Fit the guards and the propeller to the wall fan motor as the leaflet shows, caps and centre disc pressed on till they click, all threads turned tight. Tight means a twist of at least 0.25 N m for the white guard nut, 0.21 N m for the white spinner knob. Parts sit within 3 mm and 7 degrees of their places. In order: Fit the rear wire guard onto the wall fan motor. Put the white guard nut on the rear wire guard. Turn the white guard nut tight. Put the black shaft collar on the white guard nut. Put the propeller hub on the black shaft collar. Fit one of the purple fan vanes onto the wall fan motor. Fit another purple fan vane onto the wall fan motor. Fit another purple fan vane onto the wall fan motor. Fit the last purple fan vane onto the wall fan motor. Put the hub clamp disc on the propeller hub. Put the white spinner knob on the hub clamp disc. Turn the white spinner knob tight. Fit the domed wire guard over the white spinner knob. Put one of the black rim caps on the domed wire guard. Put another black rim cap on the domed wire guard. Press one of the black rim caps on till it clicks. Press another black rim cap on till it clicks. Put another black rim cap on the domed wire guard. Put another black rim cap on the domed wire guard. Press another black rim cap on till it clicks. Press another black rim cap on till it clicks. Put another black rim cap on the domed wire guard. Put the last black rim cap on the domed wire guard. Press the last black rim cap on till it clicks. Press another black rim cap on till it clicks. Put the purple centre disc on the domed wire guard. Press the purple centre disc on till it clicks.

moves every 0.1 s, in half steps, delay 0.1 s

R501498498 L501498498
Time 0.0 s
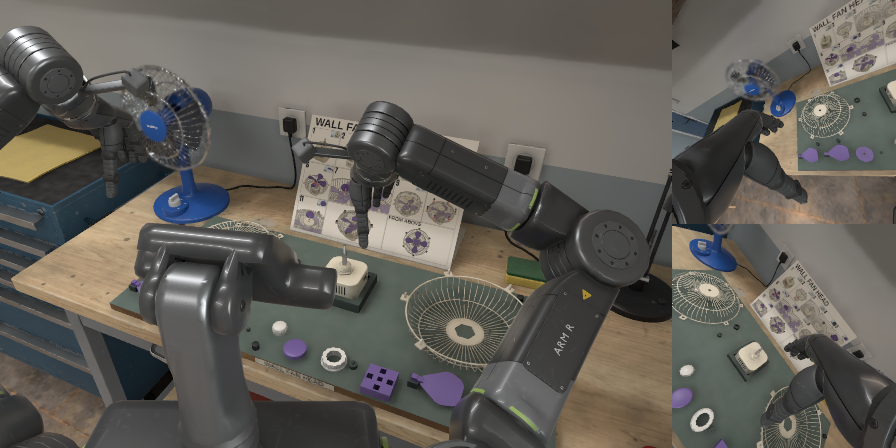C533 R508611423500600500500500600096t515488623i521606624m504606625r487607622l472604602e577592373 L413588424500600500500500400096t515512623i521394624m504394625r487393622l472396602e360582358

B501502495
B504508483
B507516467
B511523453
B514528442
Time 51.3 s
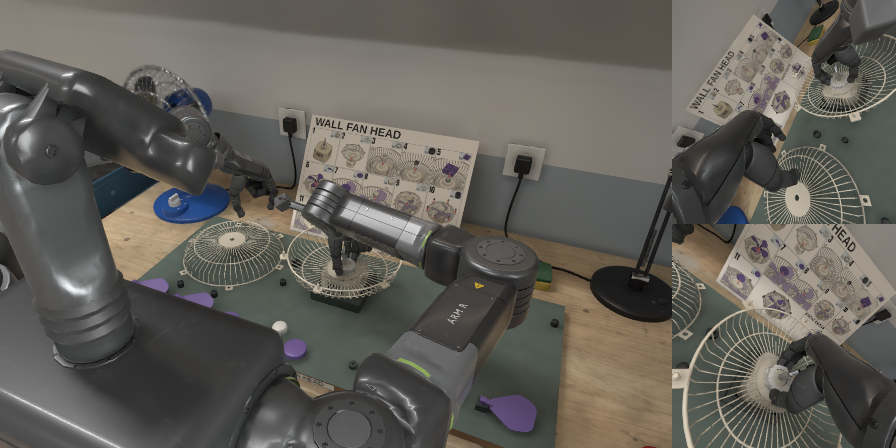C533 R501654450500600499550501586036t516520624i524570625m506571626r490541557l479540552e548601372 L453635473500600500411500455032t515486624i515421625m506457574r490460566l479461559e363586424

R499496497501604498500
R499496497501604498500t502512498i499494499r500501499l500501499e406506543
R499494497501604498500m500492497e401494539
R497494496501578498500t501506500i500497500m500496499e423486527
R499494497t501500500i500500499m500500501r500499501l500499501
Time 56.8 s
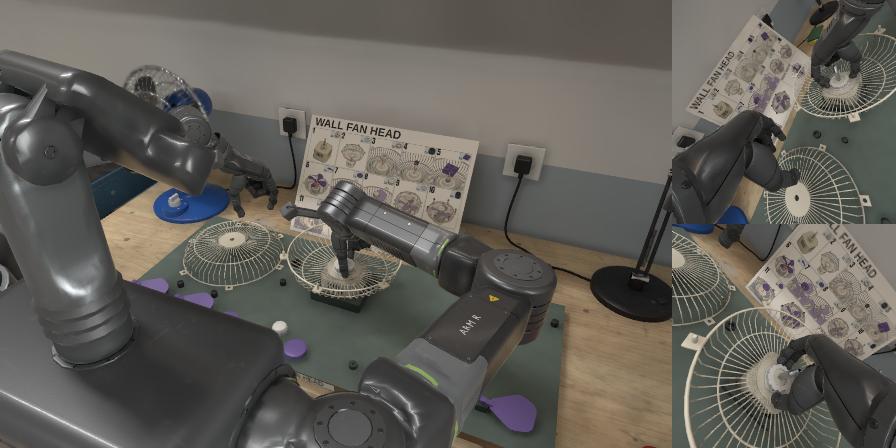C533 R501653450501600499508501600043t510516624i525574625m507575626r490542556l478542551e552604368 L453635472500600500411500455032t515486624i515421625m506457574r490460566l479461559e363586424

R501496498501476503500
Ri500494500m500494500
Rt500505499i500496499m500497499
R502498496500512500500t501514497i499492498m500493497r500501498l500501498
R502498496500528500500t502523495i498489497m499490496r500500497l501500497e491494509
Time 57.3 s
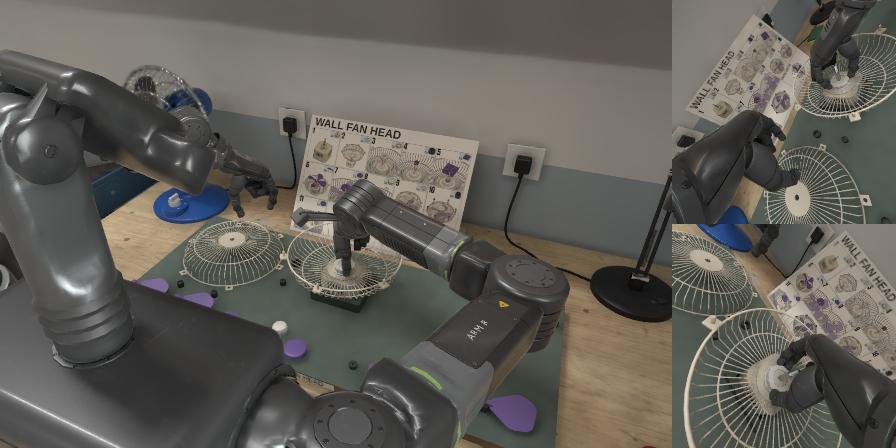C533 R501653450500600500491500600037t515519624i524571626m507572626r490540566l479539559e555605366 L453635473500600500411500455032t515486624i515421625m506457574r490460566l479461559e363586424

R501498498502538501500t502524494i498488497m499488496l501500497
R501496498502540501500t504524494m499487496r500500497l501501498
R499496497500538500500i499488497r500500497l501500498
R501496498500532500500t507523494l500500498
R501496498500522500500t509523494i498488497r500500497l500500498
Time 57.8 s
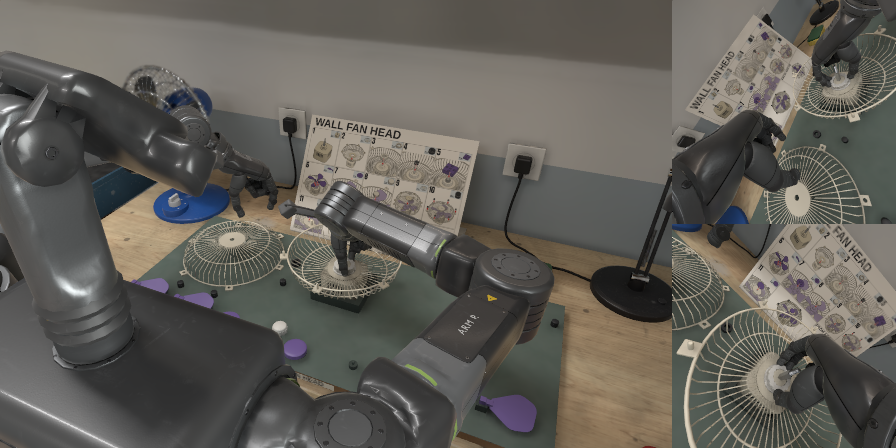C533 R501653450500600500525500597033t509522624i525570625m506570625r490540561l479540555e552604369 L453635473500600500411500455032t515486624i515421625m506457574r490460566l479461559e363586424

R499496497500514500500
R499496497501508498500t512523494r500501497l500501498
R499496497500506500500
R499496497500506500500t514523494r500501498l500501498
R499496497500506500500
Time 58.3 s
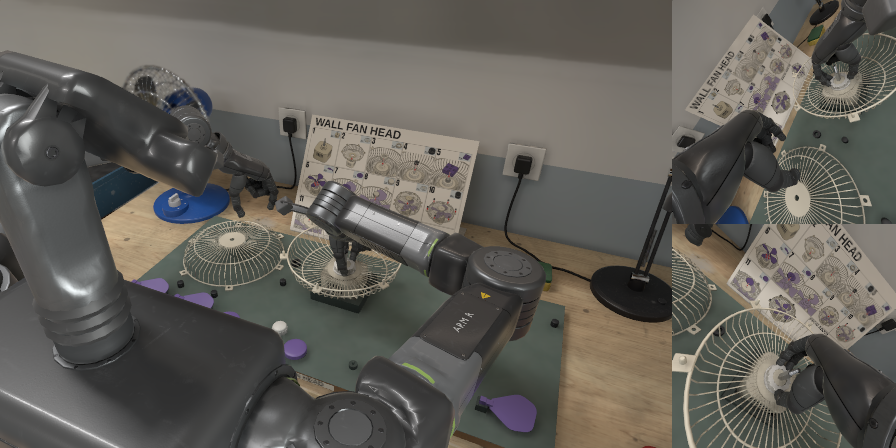C533 R501653450500600500534500594032t508522623i525569625m506570625r490541558l479541552e550604370 L453635473500600500411500455032t515486624i515421625m506457574r490460566l479461559e363586424

Rt515523494i497488497r500501499l500501499
hold
Rt516523494r500501499
hold
Rt514523494m500490497
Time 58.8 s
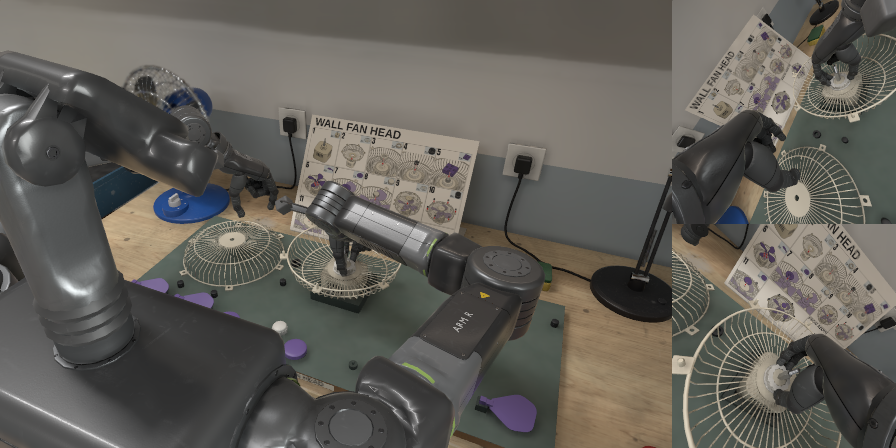C533 R501653450500600500535500594033t509522624i525570625m506569625r490542556l478542551e549604370 L453635473500600500411500455032t515486624i515421625m506457574r490460566l479461559e363586424

R498496499t507511499i498494499m500495499
Rt499500500i500499500m500501500
R498496499500500500500t500499500i500501500
Rt500499500i500502500m500502500
R499498497t501499500i500503500m500502500
Rt501501500i500501500m500501500
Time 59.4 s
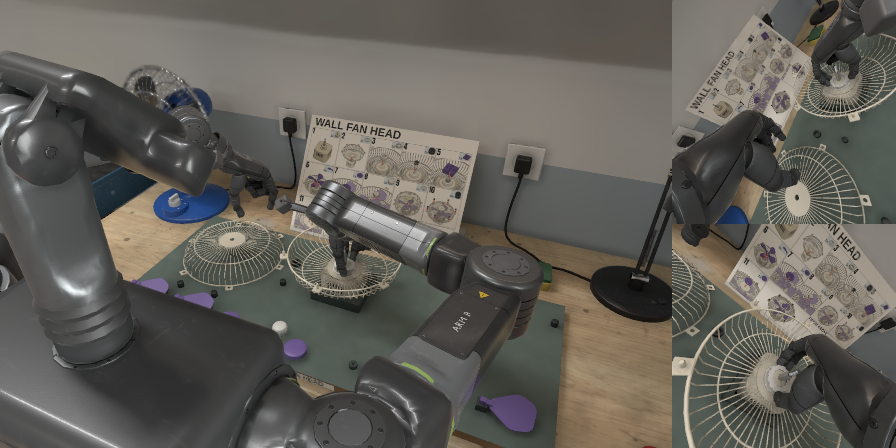C533 R501653450500600500535500594038t508519624i525571626m506571625r490542556l478542551e549604371 L453635473500600500411500455032t515486624i515421625m506457574r490460566l479461559e363586424

R502498496500476500500t501497500i500504500m500504500e514494489
R502500496498436499500t502496500i500503500
R502498496500416500500
R502500496499414502500t503499500r500499504l500498502e531494473
R503498499501428503500t505507501i499494500m500495500r500498510l501497508
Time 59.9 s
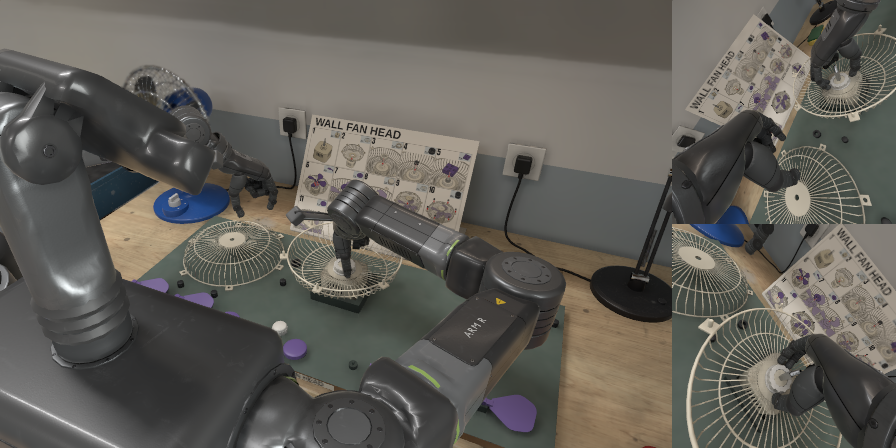C533 R500653450501600499489501599045t510516624i525576626m506576625r490542556l478542551e554604366 L453635473500600500411500455032t515486624i515421625m506457574r490460566l479461559e363586424

R503496499502462501500t505506501l501498508
Rt503506500i499494500m500495500
Rt502500500i500499500m500495500
R499498497500508500500t501508499i499495499m500497499
R499498497500522500500t502518497i499491498m500494498r500500497l500500498e496492505
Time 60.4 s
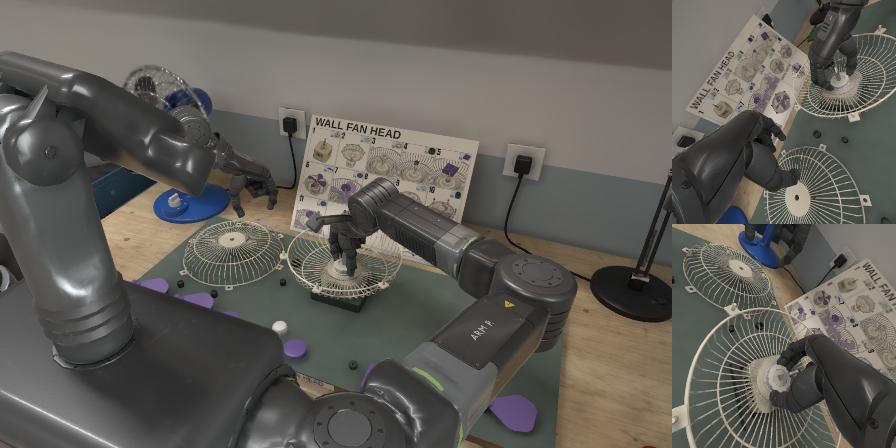C533 R501653450500600500466500594039t514518625i524571626m506571626r490540566l479539559e557603364 L453635473500600500411500455032t515486624i515421625m506457574r490460566l479461559e363586424

R502498496502534501500t502526493i499488497m500490496
R504498497502540501500t503525493i499488497l501500497
R503496499500540500500t504525494i498487497m499487496r500500497l501501497
R504496500500536500500t507524494
R505496498500528500500t509524494m499486495r500500497l500500498
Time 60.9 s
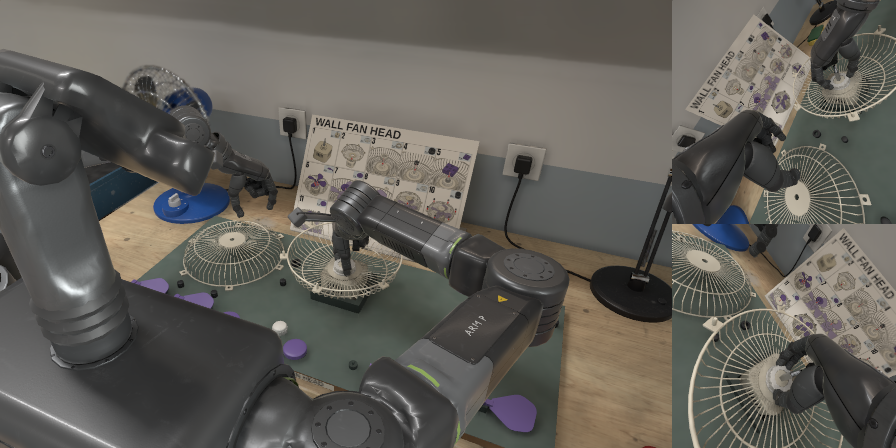C533 R500653450500600500496500600034t509521624i525568625m507571626r490540562l479540556e555602366 L453635473500600500411500455032t515486624i515421625m506457574r490460566l479461559e363586424

R507496499500518500500r500500497l500500498
Rt512524494i497490497l500500498
R508496497501508498500t512525494r500501497l500501498
hold
R508498497498508499500
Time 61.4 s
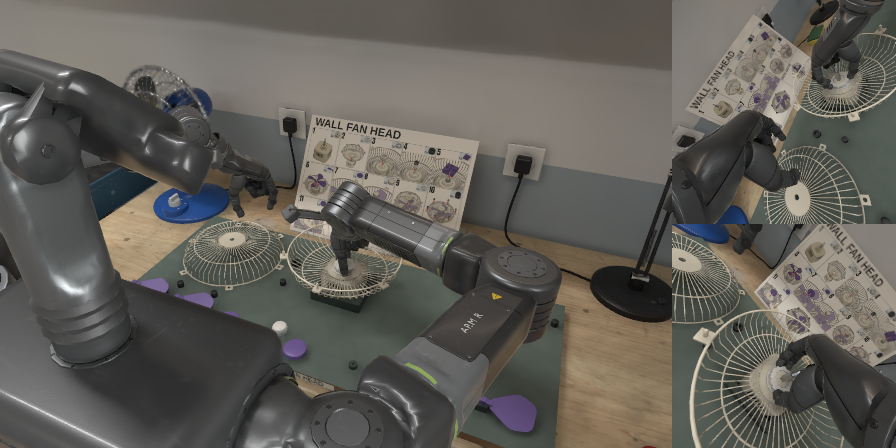C533 R499653450500600500507500600034t510521624i525568625m507572626r491540558l479540553e554602367 L453635473500600500411500455032t515486624i515421625m506457574r490460566l479461559e363586424

Rt512525494r499501499l500501499
hold
R510496498501504498500
Rt513525494i497489497m498485495r500501499
hold
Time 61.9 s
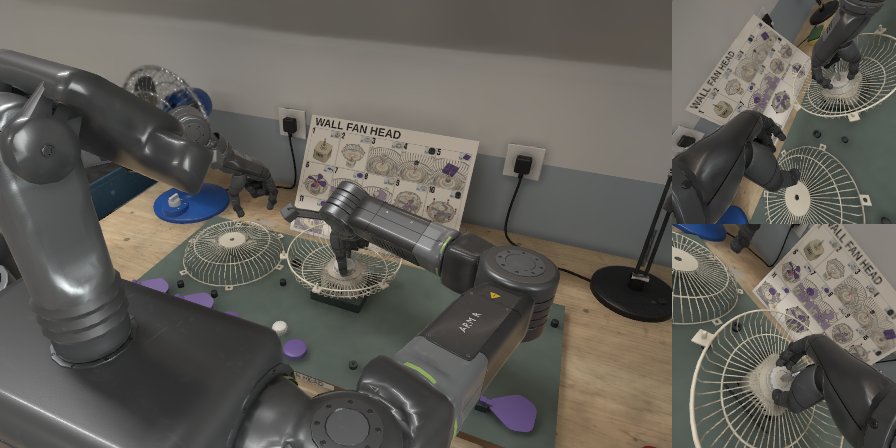C533 R499653450500600500509500600034t511521624i525568625m507572626r490541557l478542552e553602368 L453635473500600500411500455032t515486624i515421625m506457574r490460566l479461559e364586424

Li500499500
Lt500505501i501493501m499499508
Lt500514501i504484501m499491528
Lt500521500i506481500m499465546
Lt500521498i504481498m501443541
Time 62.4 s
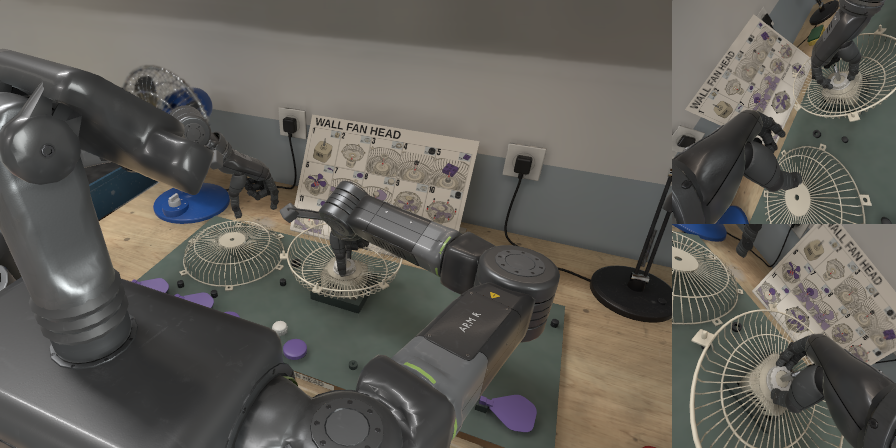C533 R499653450500600500509500600034t513521624i525568625m506572626r490542556l478542551e553602368 L453635473500600500411500455048t515495625i517410627m505454593r490460566l479461559e364586424

Li504488498m501453523
Li503494499m501470504
Lm500486499
hold
R508496497500502500500t507515497i498493498m500491497 L508502497500498500500t500496501i501506501m500506500
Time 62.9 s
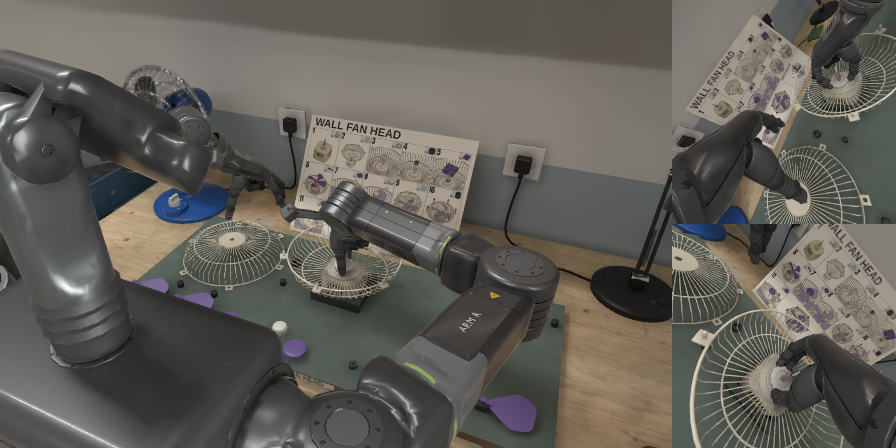C533 R499653450500600500509500600034t513521624i525568625m506572626r490542556l478542551e553602368 L453635473500600500411500455096t515512623i523395624m506396625r490460566l479461559e364586424

R510496498500496500500t501503500i500499500m500498500e503492499 L521516497498494499500t500491501i500512501m500513500
R510496498500494500500t500499500i500501500m500501500 L537534498495486497500t500487501i500514500m500513500
Rt500499500i500502500m500502500 L551550500491474496500t500487500i500511500m500512500
Rt499499500i499501500m500502500 L559560502490466493500t500488500i500511500m500512500
Rt499498500i499501500m500502500 L558566499491466491500t500488500i500513500m500512500e548514516
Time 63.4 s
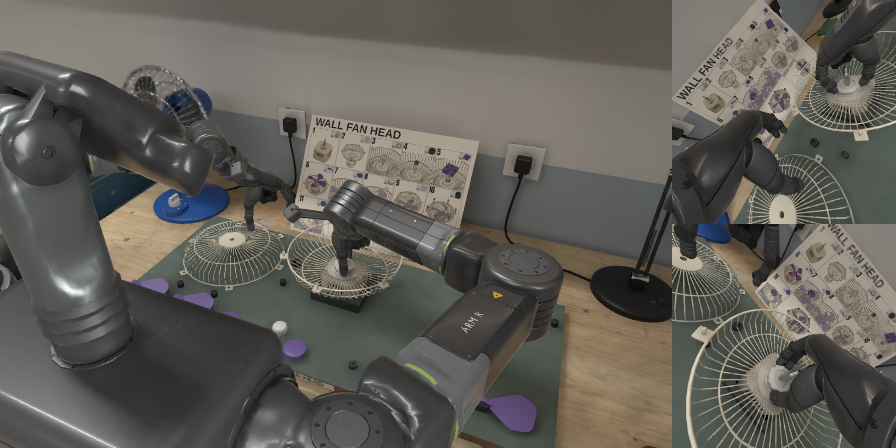C533 R500653450500600500506500600039t514519625i525571626m506574626r490542556l478542551e554601367 L462644473503600495418499443072t515497624i523411625m506411625r490460566l479461559e369588427

R500492496t500494500i499508500m500506500r500499502l500499502 L546562498493470492500t500487500i500512500m500512500
R497474496t501492499i499512499m500507499r500499504 L529550496495478493500t500488500i500512500m500512500
R497458496t501495499i499509499l500498505 L514534494497488496500t500490500i500505500m500505500
R499450497t501499500i499503500r500499506l500499504 L504514495t500498500i500505500m500505500
R499450497t500498500i500502500m500503500 Lt500498500
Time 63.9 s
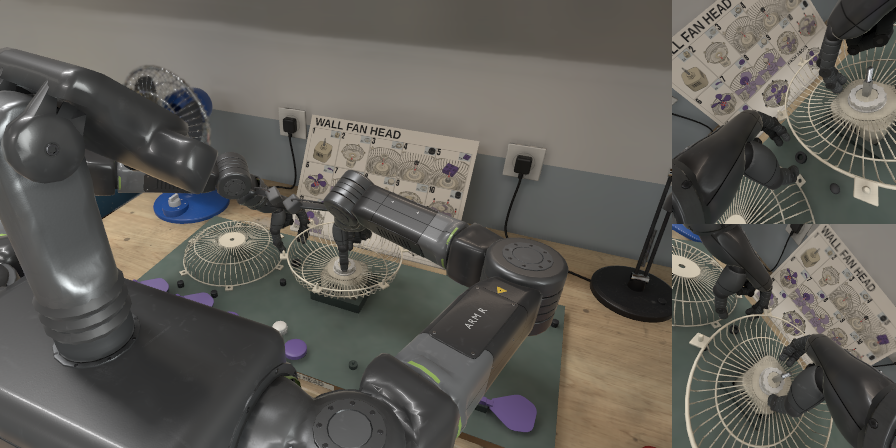C533 R501646450500600500506500600055t515512624i524582625m506581625r490541561l478540556e554598367 L471658473510599490431500427038t515480624i523427625m506427625r490460566l479461559e378593430

R502450496t500497500i500503500m500504500r500500504l500500502 Li500501500m500501500
R502452486500494500500r500500502 Lt501485497i500507498m500506498r500500498l500500499
R512464457500482500500r500500502l501500502 Lt500497500i500501500m500501500r500499500l500501500
R520478427500470500500 Lt501490498i500505499m500506499r500500499l500500499
R525492408500458500500e564500427 Lt499505501i500497501m500497501r500500501l500500501
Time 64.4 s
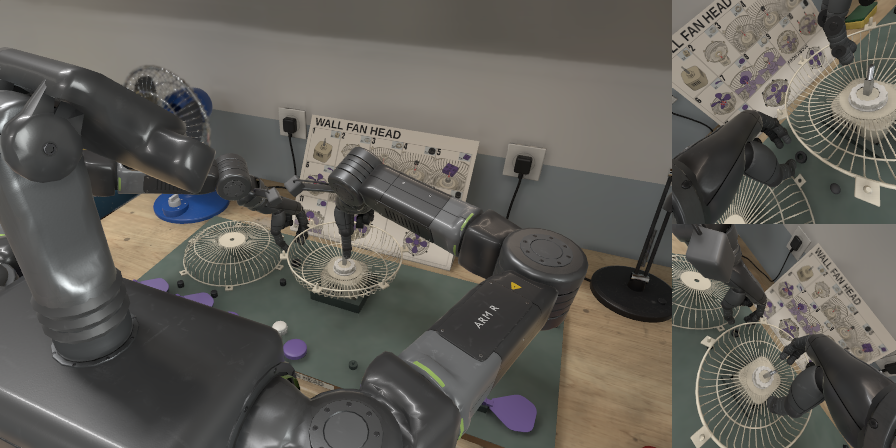C533 R502636444500600500497500600061t514509624i524585625m506585625r490540565l478540558e557594364 L471658473510599490431500427027t516473623i523432625m506431624r490460566l479461559e378593430

R526502395500448500500l500499501e566508414
R525510392497442501500e563514406
R524518394497438501500
R525522397499436502500
R525528399499436502500
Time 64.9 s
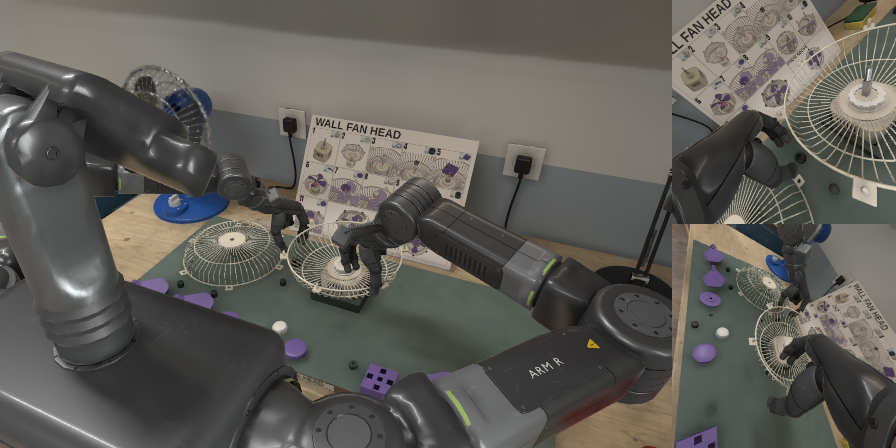C533 R509639416501600500448500585061t514509624i524585625m506585625r490540566l478539560e574596341 L471658472510599490431500428033t515477624i523430625m506429625r490460566l479461560e378593430

R522534400497438501500 L501498498
R522540404497442501500
R519550414499448502500
R516556430499458502500
R508552455498472499500
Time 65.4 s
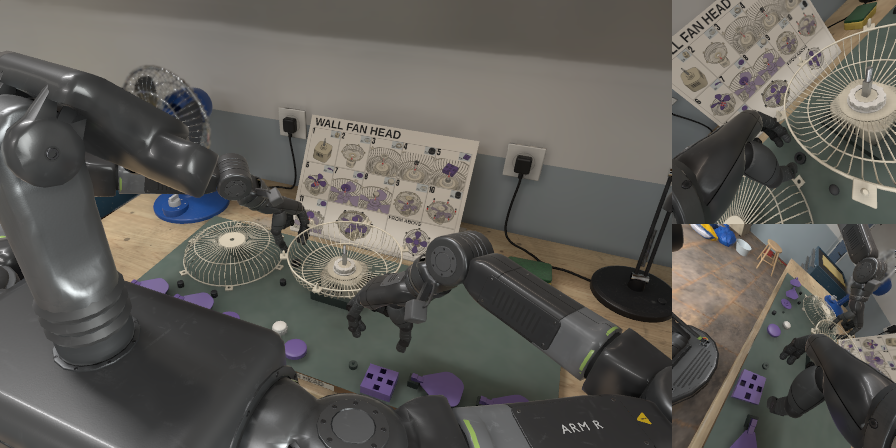C533 R515651390500600501411499545061t514509624i524585625m506585625r490540566l478539560e580604317 L472658472510599490431500428033t515477624i523430625m506429625r490460566l479461560e378593430

R504538478498482499500
R502520492
R499504497
hold
hold
hold
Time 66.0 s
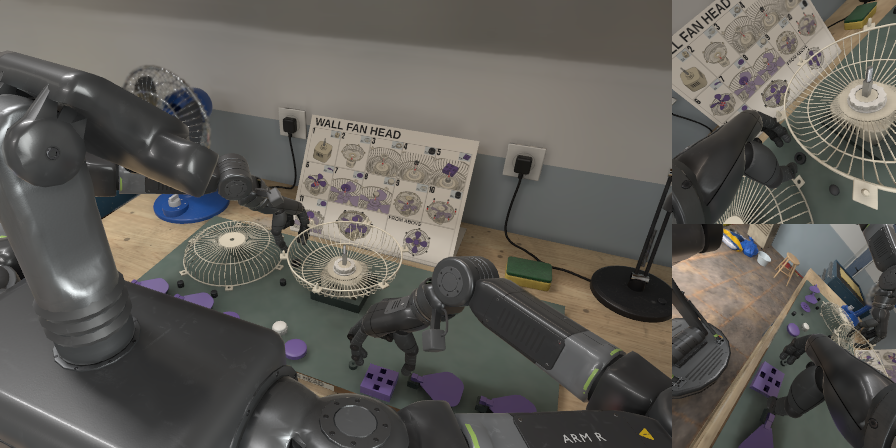C533 R516657387500600500407500538061t514509624i524585625m506585625r490540566l478539560e580606316 L472658472510599490431500428033t515477624i523430625m506429625r490460566l479461560e379593430

R498498499
R496498500e500492504 L497498501
hold
R497498501
hold
hold
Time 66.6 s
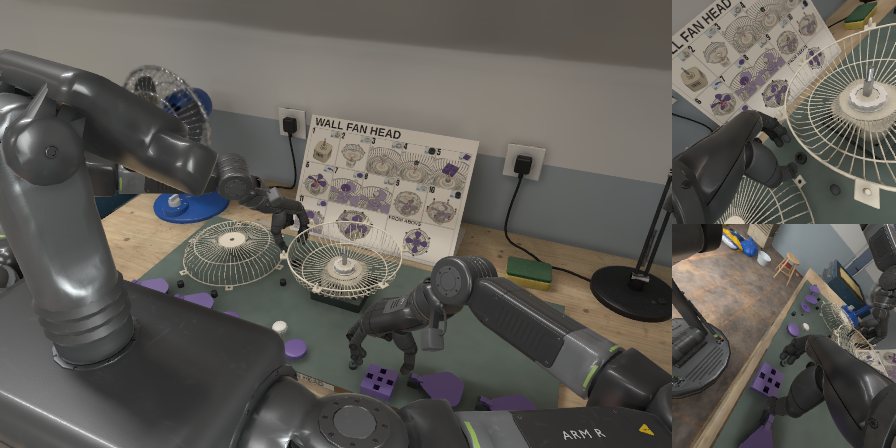C533 R515657388500600500407500538061t514509624i524585625m506585625r490540566l478539560e580605316 L471658473510599490431500428033t515477624i523430625m506429625r490460566l479461560e379593430

R496512498 L500512496
R496528500 L502526496501498498500
R495536502500502500500 L503536495
R497538501 L503536495
R498534499 L502534496
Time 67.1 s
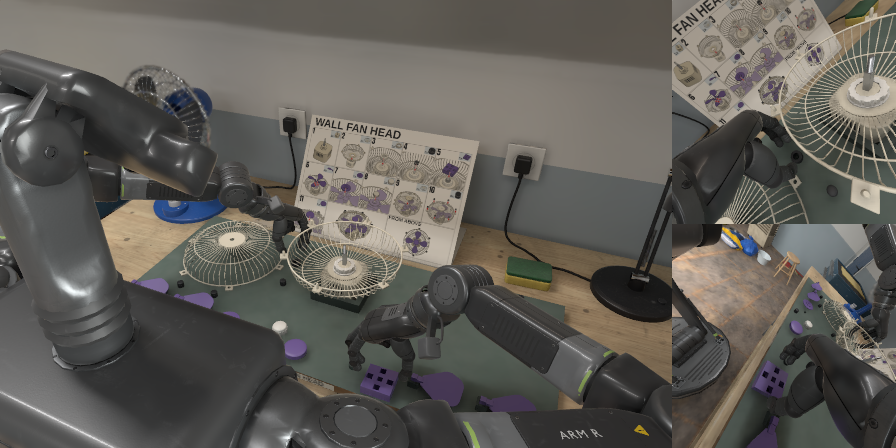C533 R515662388500600500408500538061t514509624i524585625m506585625r490540566l478539560e580607317 L472663472511599490432500427033t515477624i523430625m506429625r490460566l479461560e379596430

R499526497 L502524496
R499514497 L500514496
hold
hold
Rt501504500i500497500m500497500 Lt500497500i500503500m500502500
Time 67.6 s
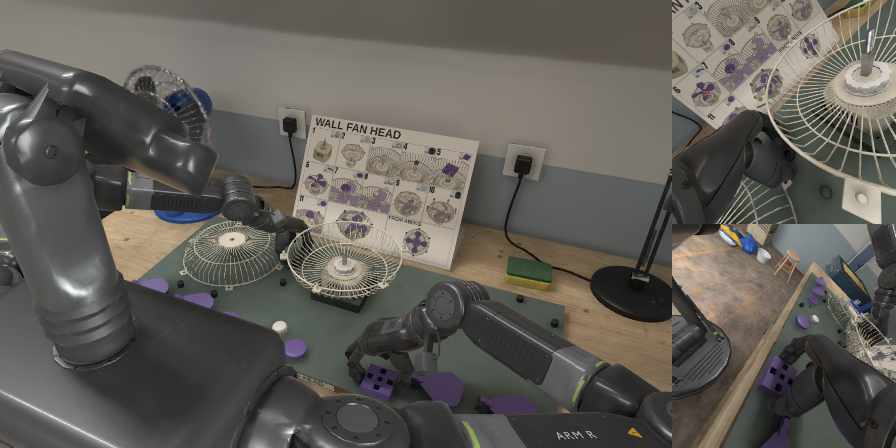C533 R515668388500600500408500539061t514509624i524585625m506585625r490540566l478539560e580610317 L473669472511599491432500427033t515477624i523430625m506429625r490460566l479461560e380599430

R498498499t501506500i500494500m500495500 Lt500495500i500505500m500505500
hold
Rt500505500i500495500m500495500 Lt500496500i500505500m500505500
Rt500504500i500495500m500495500 Lt500497500i500505500m500505500
Rt500499500i500500501 Lt500497500i500505500m500505500
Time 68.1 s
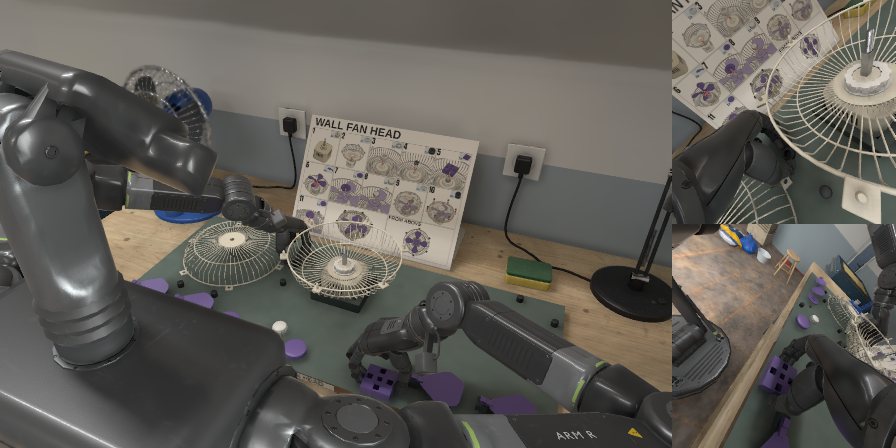C533 R515668388500600500408500539050t515514624i524579625m506579625r490540566l478539560e579610317 L473669472511599491432500427022t515471624i523436625m506434625r490460566l479461560e380599430

Rt500503500i500499500m500499500 Lt500497500i500505500m500505500
Rt500508500i500498500m500499500r500500498l501501498 Lt500496500i500505500m500505500
R498498499t501514499i499495499m500497499r500500497 Lt500501500m500505500
Rt501512499m500496499l501501497 L498500499t500497499i500502499m500501499l500500499
Rt501512498i499493499m500493498r500500497 Lt501491497i499503498m500502498r500500498l500500498
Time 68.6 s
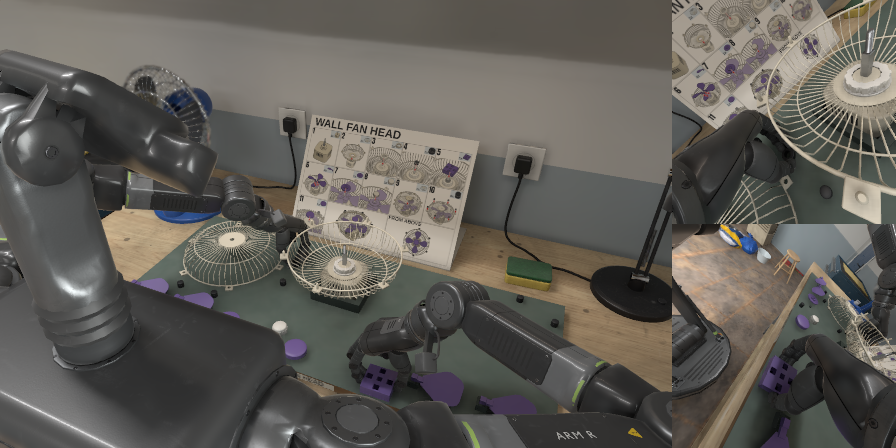C533 R515668388500600500408500538048t515516625i523579625m506579625r490540564l479540557e579610317 L473669472511599491432501427016t515471625i524442626m506439626r490460566l479461560e380599430

Rm500493499r500500497l500500498 Lt501486496i499503498m500503498r500500497l501500497
Rr500500497l500500498 Lt501488497
Rr500500497l500500498 Li499505498m500505498r500500497l501499497
Lr500500497
Rr500501497l500501498 Ll500500498
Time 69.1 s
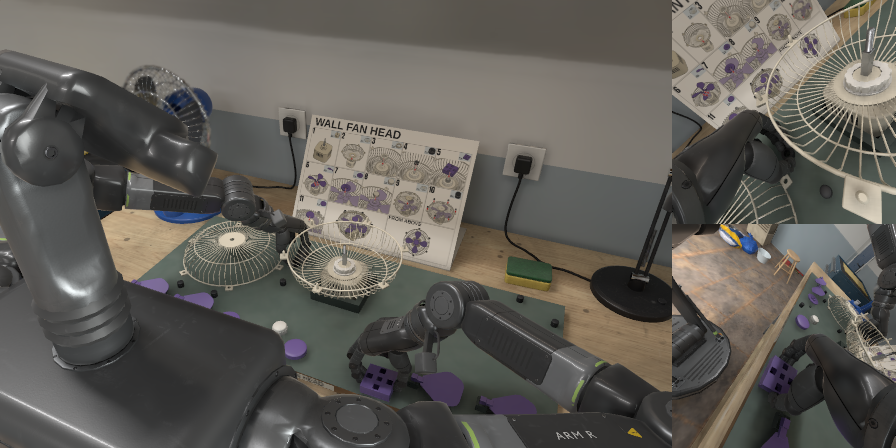C533 R515668388500600500408500539048t515515624i523578625m506578625r490540560l479540554e579610317 L473669472511599491432500427014t515468624i524441625m506439625r490460562l479460556e380599430

Li499505499r500500497l500500498
L498494499e502492501
Rt500512499r499501498l500501498 L496480500r500499497l500499498e502482501
L495462502e494480499
L487440509e484478497
Rr500502499 L478428514r499499498l500499498e482470496
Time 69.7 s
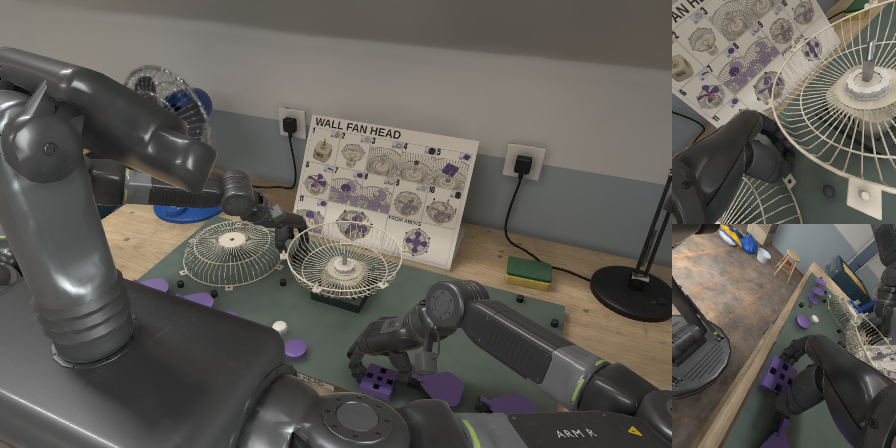C533 R515668388500600500408500539048t515515624i523578625m506578625r490542556l478542551e579610317 L472665472511599491432501427014t515468624i523441625m506439625r490459558l479460553e380596430

L487410509
L504404495
L527406477r500498499
L544418464
L558434453e537460502
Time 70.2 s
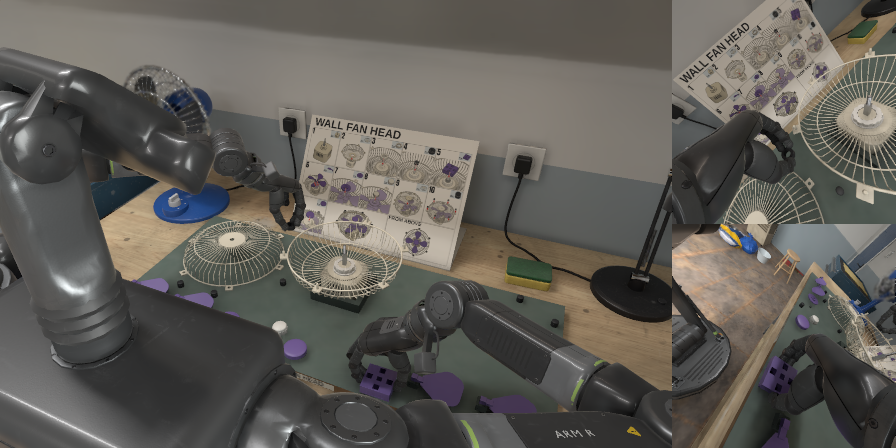C533 R515668388500600500408500539048t515515625i523578625m506578625r490543556l478542551e579610317 L472642472511599491432501427014t515468624i523441625m506439625r490458556l478459551e377586429

L569446444e550460502
L573464440e556472503
L576480439e561482503
L573500442e564486502
L563522448
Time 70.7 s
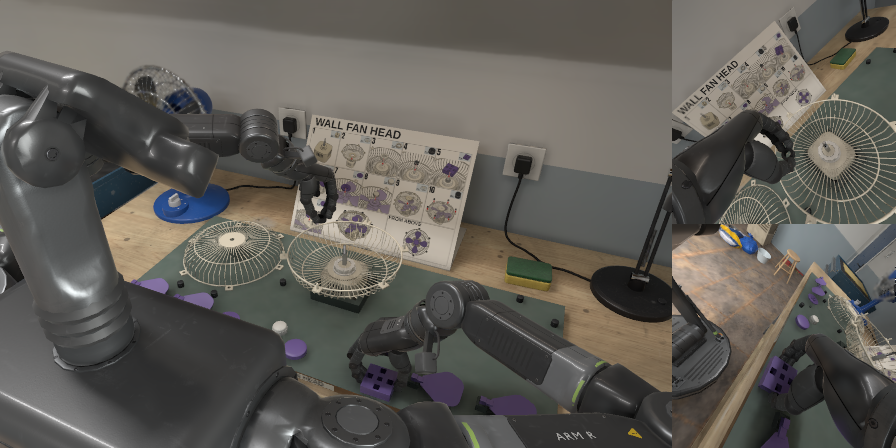C533 R515668388500600500408500538048t515515625i523578625m506578625r490543556l478542551e580610317 L491630458511599491432500427014t515468624i523441625m506439625r490457556l478459551e391578430

L540534464
L515534483
L503520493
L499506497
hold
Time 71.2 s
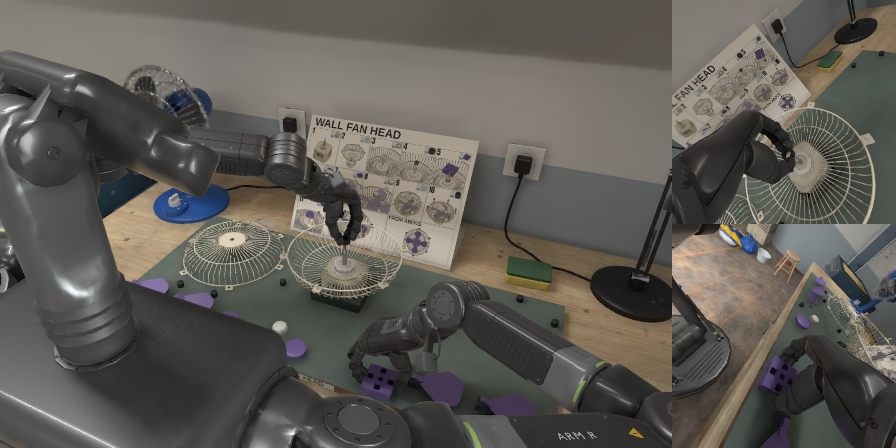C533 R515668388500600500408500539048t515515625i523578625m506578625r490543556l478542551e579610317 L501637450510599491432500427014t515468624i523441625m506439625r490457556l478459551e400579430

hold
L495498497
L495502497
L495510497
L496518498
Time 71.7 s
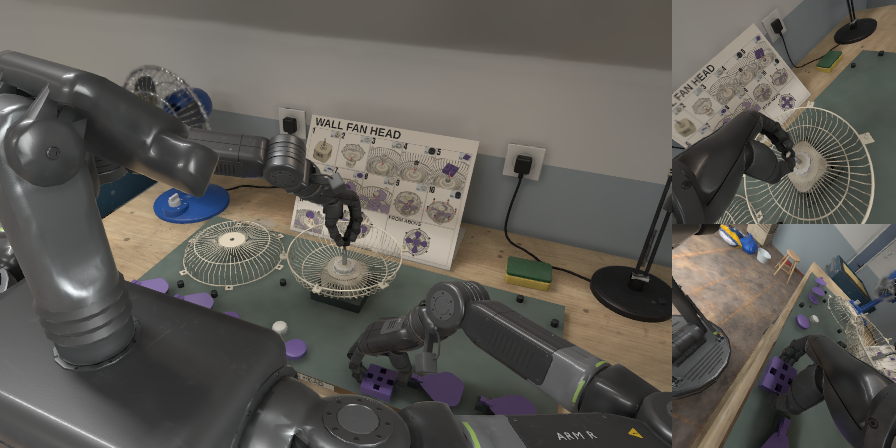C533 R515668388500600500408500538048t515515625i523578625m506578625r490543556l478542551e579610317 L501638450511599491432500427014t515468624i523441625m506439625r490457556l478459551e400580431

L496520498
L496522498
L498520499
L498518499
L496510498
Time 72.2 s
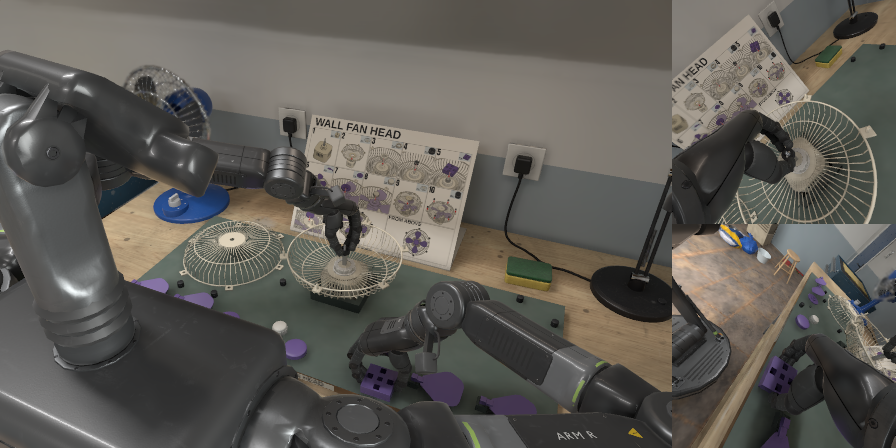C533 R515668388500600500408500539048t515515625i523578625m506578625r490543556l478542551e579610317 L501644450510599491432500427014t515468624i523441625m506439625r490457556l478459551e400583431

L496502498
hold
hold
Rt502515497i500493499m499493498 L498510499t501488497i499506498
L498522499t501487496e502508501
Rt502516497 L498526499e502508501
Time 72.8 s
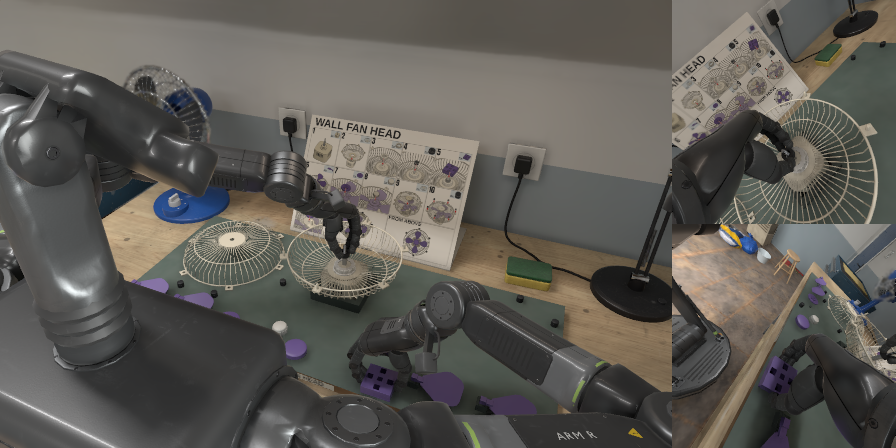C533 R515668388500600500408500538048t515515625i523578625m506578625r490543556l478542551e579610317 L500646449511599491432500427014t515468624i523441625m506439625r490457556l478459551e400584431

Rt501515498 L498522499t500490497i499505498m500504498e502508501
L496514498t500497499i500502499m500502499
Rt500515498 Lt500501500i500499500m500499500
Lt500501500i500498500
Lt500502500i500498500m500498500
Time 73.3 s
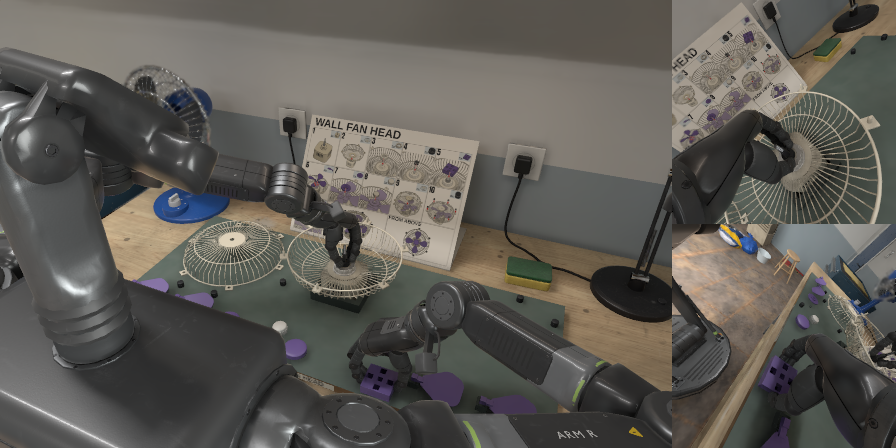C533 R515668388500600500408500539048t516515624i524578625m506578625r490543556l478542551e579610317 L500651450511599491432501427015t515469624i524440625m506438624r490457556l478459551e401586431

Lt500502500i500497500m500497500
Lt500506500i500493500m500493500r500501501l500501501
Li500492500m500491501r500501502l501503503
Lm500491501r500502506l501502505
L498498499t500501500m500493502r500501504
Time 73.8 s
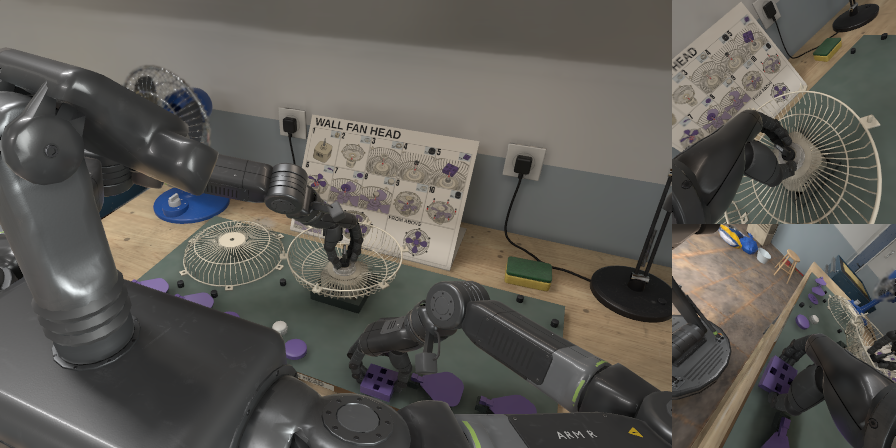C533 R515668388500600500408500539047t515515624i524578625m506578625r490543556l478542551e579610317 L500651449511599491432500427027t515475624i524433625m506433624r490458557l478460552e401586431

R498494499 Lm500495502l500500503
R496478503 Lm500501501r500502503
R495460511 L498494499m500504500r500502503l500500502
R489442532 L496478498r500501503
R485430555 L496464498r500500502l501500502
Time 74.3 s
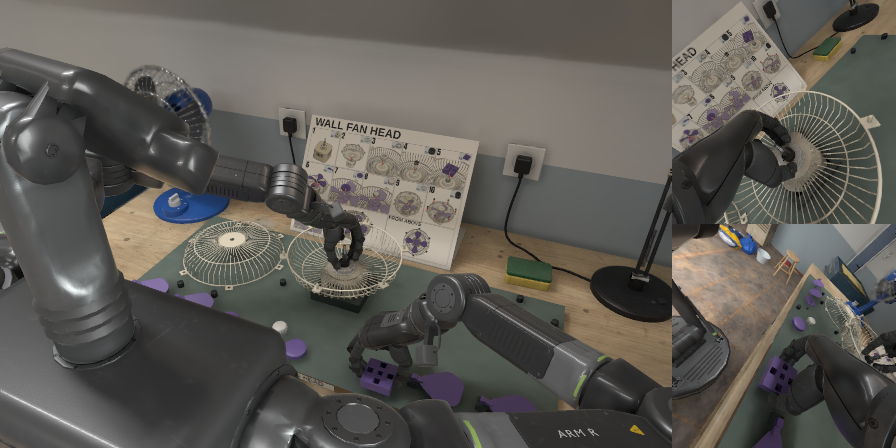C533 R515664389500600500408500538047t515515624i524578625m506578625r490543556l478542551e579608318 L501651450510599491432500427032t515476624i524430625m506428626r490461563l478461557e401586431

R480422568 L497456501
R479422572e481470575 L497456501r500499502l500500502
R479420576e475468579 L496452500
R480422577e472468577 L491454500l500500501
R480424579e465466577 L472458513504500502500e478478496
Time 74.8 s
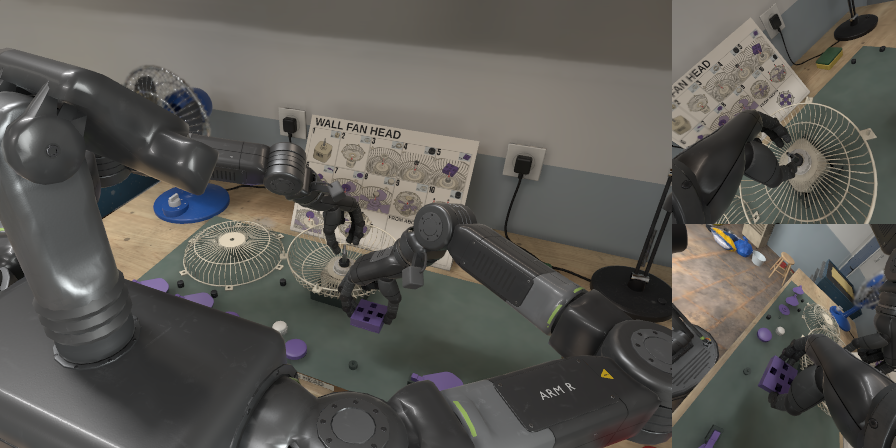C533 R510644408500600500408500538047t515515624i524578625m506578625r490543556l478542551e575602337 L500640450511599491432500427031t515476624i524430625m506430626r490460566l478461559e400581431

R477426580501502498500 L447468523505500504500e458480495
R474428585 L427476536507502508500e447484494
R474442590 L416494541508502511500e443496495
R474456596 L416498540508500511500e444498493
R476480595 L423502536507500508500e446502492
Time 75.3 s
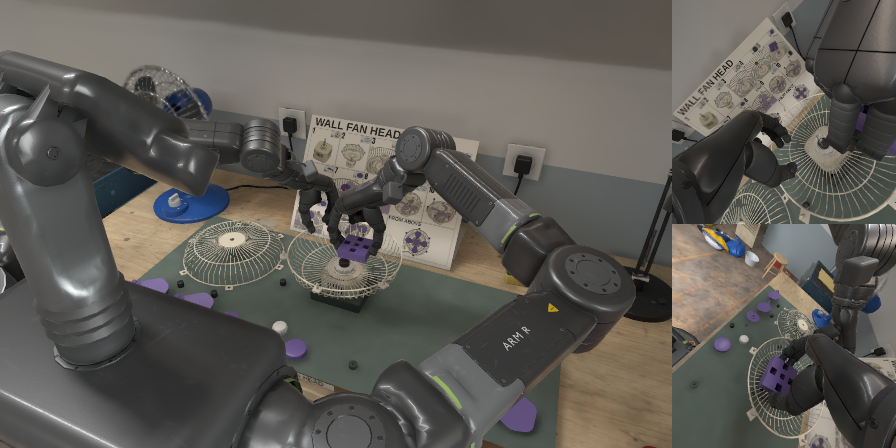C533 R505625431500600499408500539047t515515624i524578625m506578625r490543556l478542551e563593358 L486633458505600496431501427031t515476624i524430625m506430626r490460566l479461560e388577429

R480524577 L440504529506500505500
R486562551 L460502518503500504500
R496570527 L481500507
R501556507502502501500 L496498500
R504528497
